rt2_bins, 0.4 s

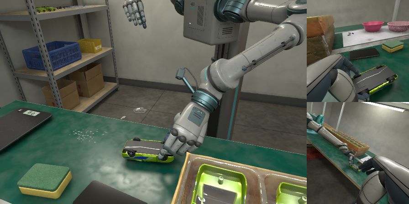R 436 74 281, -16 37 -92, 40 87 28, 93, tips 15 -10 122, 21 103 119, 4 105 123, -13 105 119, -28 101 98. L 573 536 45, 41 -33 -85, -64 -77 -1, 31, tips 15 -12 122, 15 -81 123, 6 -36 87, -8 -31 78, -18 -32 70. Camera 751 894 392, -34 -81 -48, -91 40 -3

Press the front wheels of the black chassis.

0 128 128 128 128 128 128 0 128 128 128 128 128 128 128 128 128 128 128 128 128 128 128 128 128 128 128 128 128 218 129 123 127 128 133 128 128 130 124 128 129 124 128 129 124
